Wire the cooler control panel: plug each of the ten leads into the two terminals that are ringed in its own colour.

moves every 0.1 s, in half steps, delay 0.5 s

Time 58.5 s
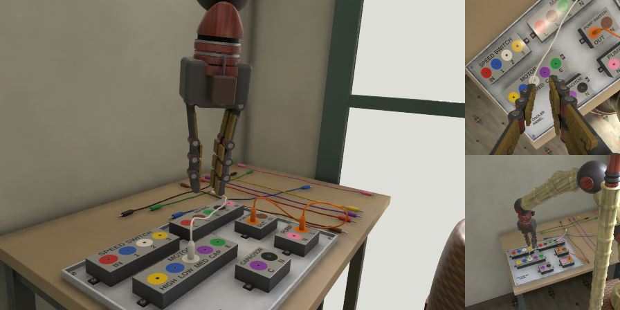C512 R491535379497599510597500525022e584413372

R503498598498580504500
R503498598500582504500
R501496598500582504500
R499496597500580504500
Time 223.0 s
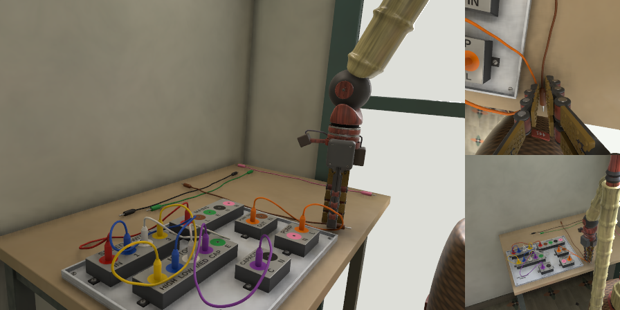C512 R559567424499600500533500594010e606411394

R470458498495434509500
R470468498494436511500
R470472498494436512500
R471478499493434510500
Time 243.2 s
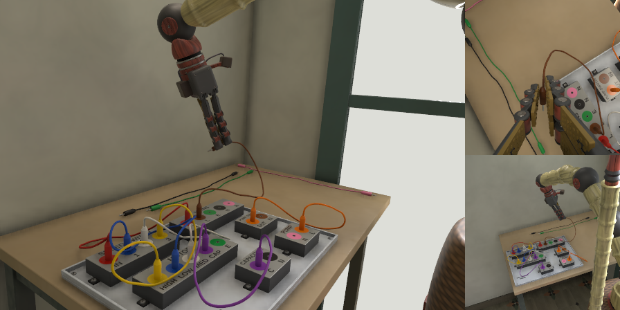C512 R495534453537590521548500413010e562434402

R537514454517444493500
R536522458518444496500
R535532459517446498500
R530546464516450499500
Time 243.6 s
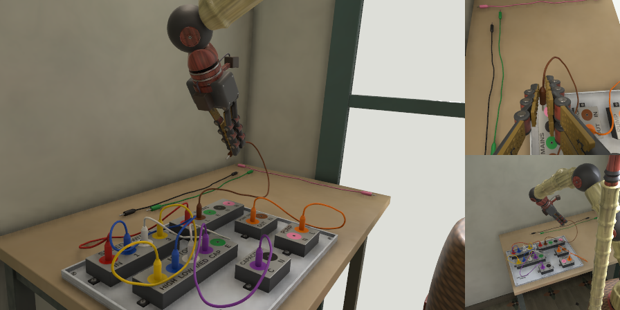C512 R504535443531581549584500446010e570423388

R526556468515456501500
R519558476511466501500
R511550483505476503500
R506528492502486501500
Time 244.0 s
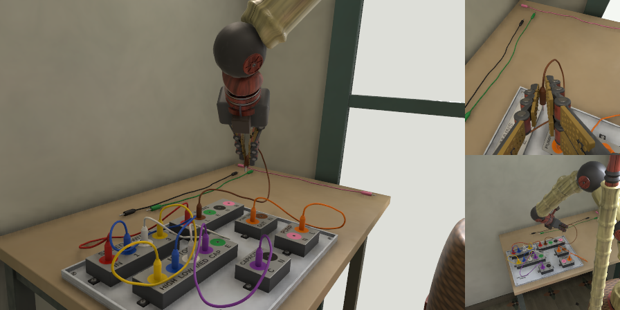C512 R511538432509571569599500487010e581416377

R504506497502496501500
hold
Re475490501
Re477490501
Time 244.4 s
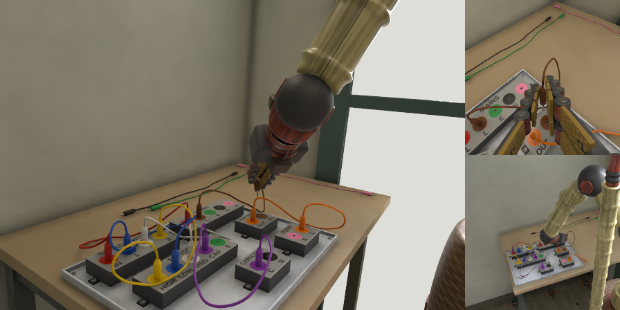C512 R517550425485563576598499520010e583418372

Re479492501
hold
hold
R508504497
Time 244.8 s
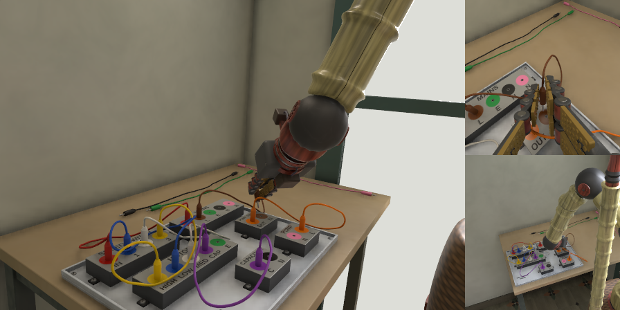C512 R517555424480562576597500526010e582420371

R511512497
R511512497
R508508497
R505510498
R504512497
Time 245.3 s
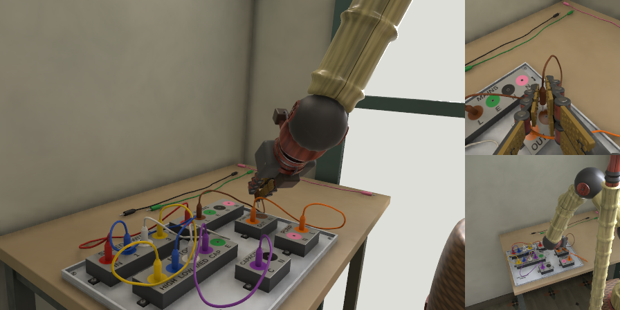C512 R517555424480562576597500526010e581420372

R503506499
Re478494502
hold
hold
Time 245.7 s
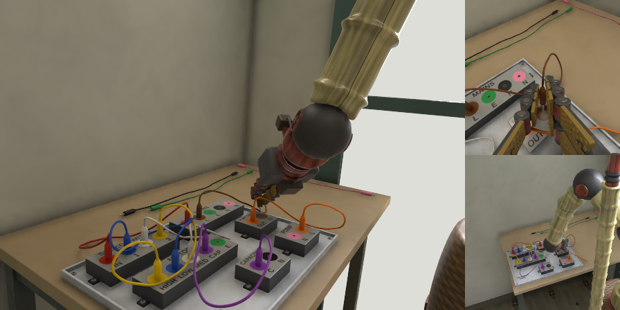C512 R518557423480561576597500526010e580421371

R505498496497500501500
R506498492494500499500
R507496490487500495500
R508496488479500493500
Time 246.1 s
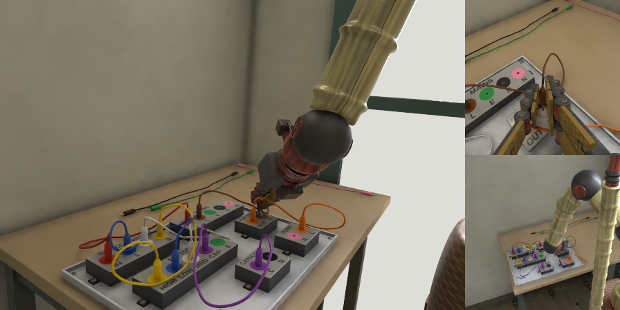C512 R519559423480562576597500526010e578422371

R507496490472500492500
R507498490471500492500
R506500492471500492500
R508500493471500492500
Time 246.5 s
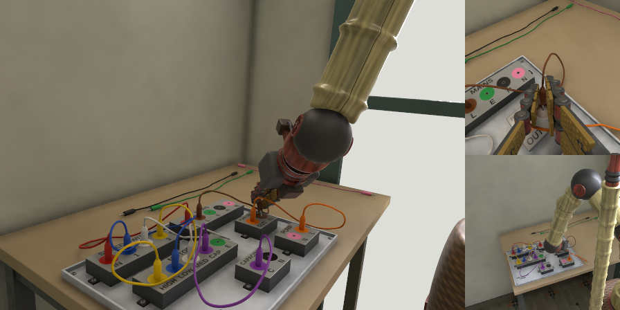C512 R519559423480563575597500526010e578421371

R508502493469500491500
R507502495472500492500
R506502497482498495500
hold
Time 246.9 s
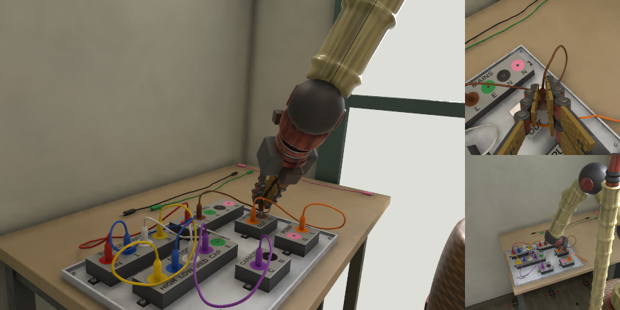C512 R519558421484576563597500526010e584416375

R505500498498500499500
hold
hold
R502500501496500495500
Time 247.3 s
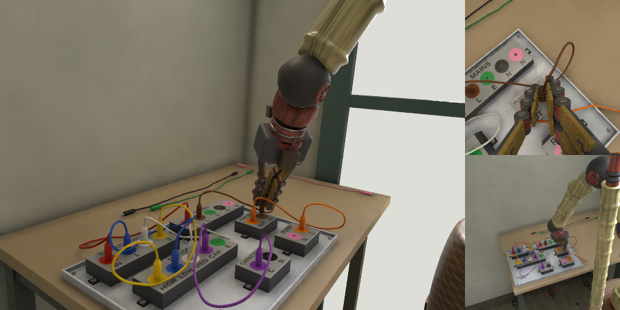C512 R519558420488588545597500526010e588412379

R499500502493500492500
R499506502
R504512502
R504514502
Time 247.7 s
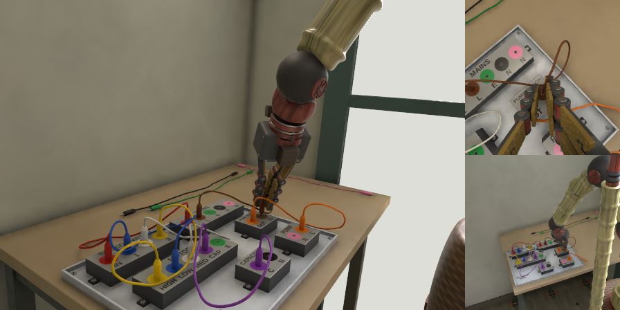C512 R519558420488590542597500526009e588411380

R506516501
R506516501
hold
hold
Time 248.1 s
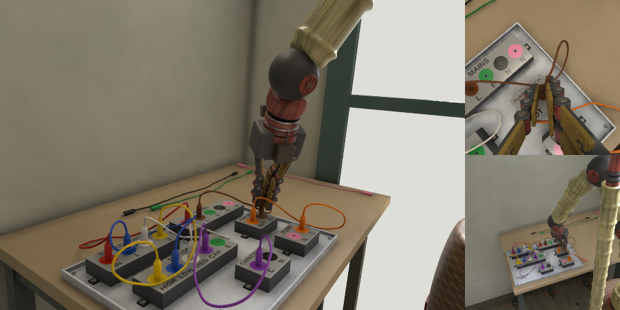C512 R519559420492592539597497526009e587412381

R504504500
R503498499499500497510
R503496499499500497508
R503496499500500500500
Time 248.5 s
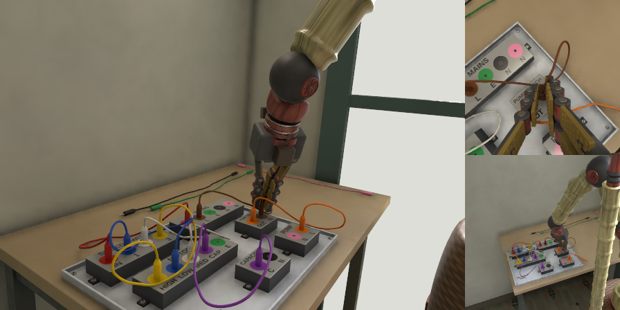C512 R519559420491591540597498526009e586412381

hold
hold
hold
hold
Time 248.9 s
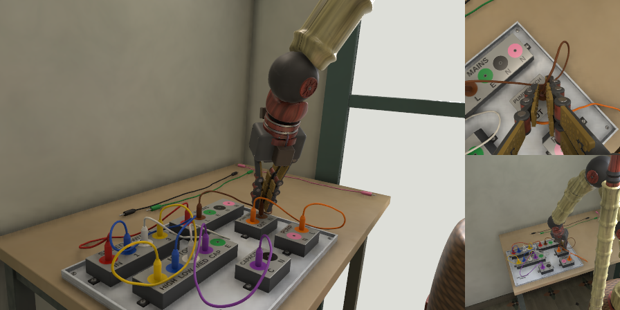C512 R519560420492591540597497526010e586412381

hold
R504492497493500501500
R504486493487500500500
R504482493487500500500
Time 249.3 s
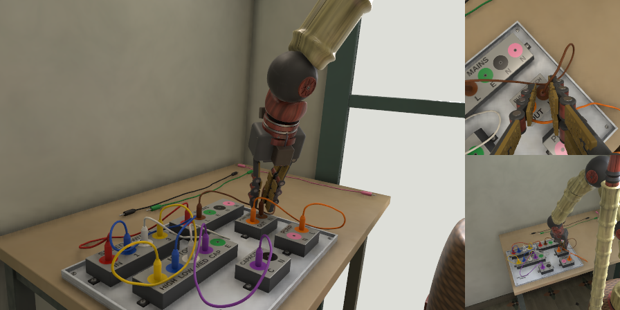C512 R519559420492591540597497526018e586412381

R503486495488500501500
R502492496491500500500
hold
R502496501
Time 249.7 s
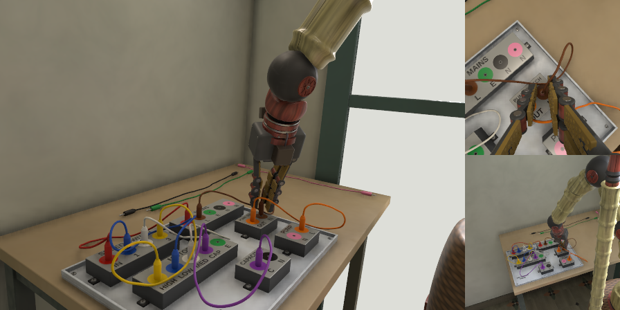C512 R519559420492592538596498526018e587412382

R504496500500500500482
hold
hold
hold
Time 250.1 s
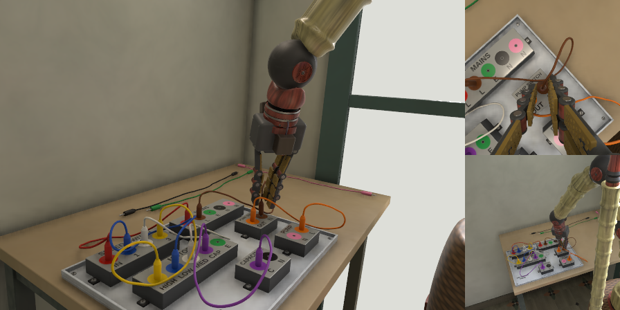C512 R519557418492595530596500526018e590410383

hold
hold
hold
hold
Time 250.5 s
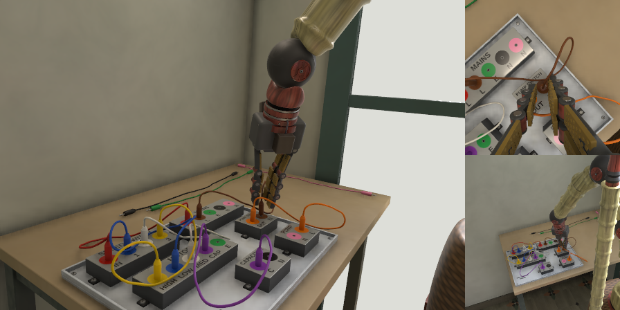C512 R519557418493595529597500526018e590410383

hold
hold
hold
hold
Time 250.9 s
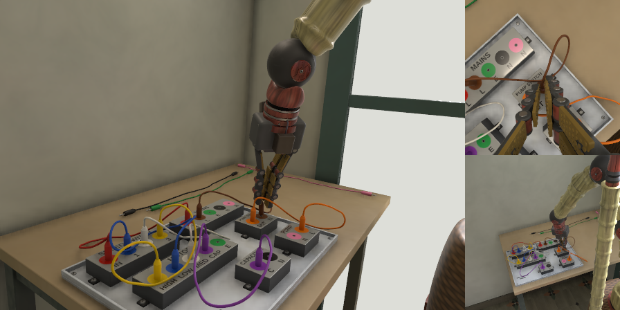C512 R519557418493595529596499526003e590410383

hold
R502500501
R502502501
R504508502
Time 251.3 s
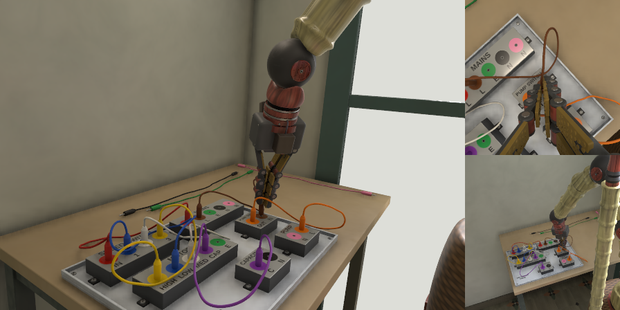C512 R519557418492595529596500526001e590410383

R504514500
R505518503
R504520505
R508524502
R511526501
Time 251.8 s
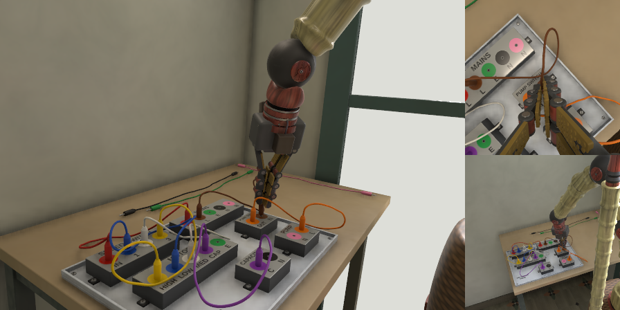C512 R519557418492595529596500526001e589410383

R511528501498500499500
R505522503
R506522501
hold
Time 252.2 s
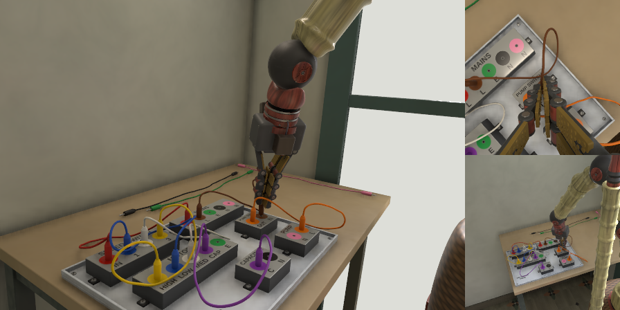C512 R519557419492595530596500526001e589410383

hold
R504506500
R503492499
R503490499
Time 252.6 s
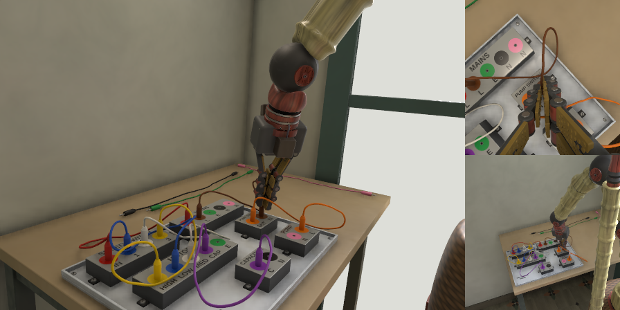C512 R519558419491595531596500526001e588411383

R503490499
hold
hold
R502492501499500502521
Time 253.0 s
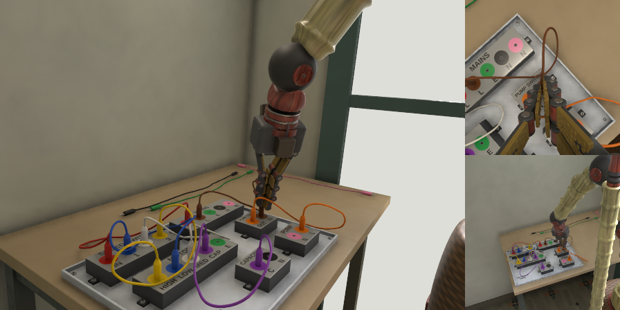C512 R519558419492595530597500526001e588411383

hold
hold
hold
R503496499
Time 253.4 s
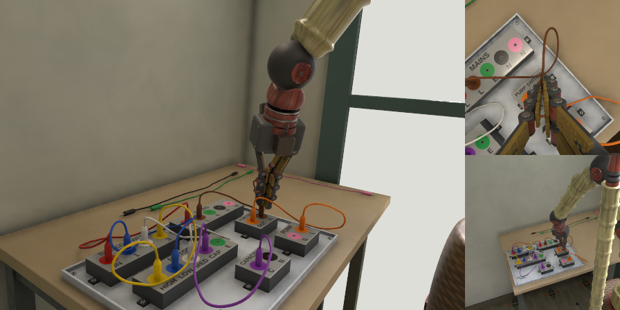C512 R519557419492595530597500526001e589410383

hold
hold
hold
R504498497
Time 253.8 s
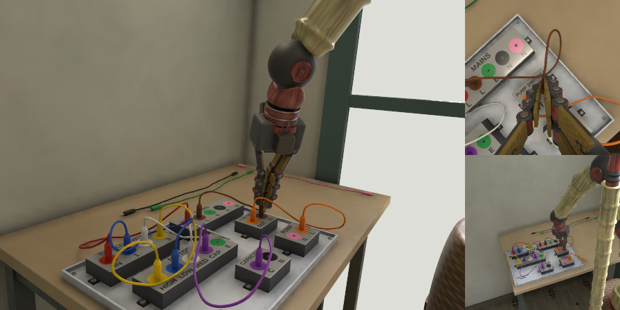C512 R519557419492595529597500526007e590410383

R506496492
R507494486
R506494489
hold
hold
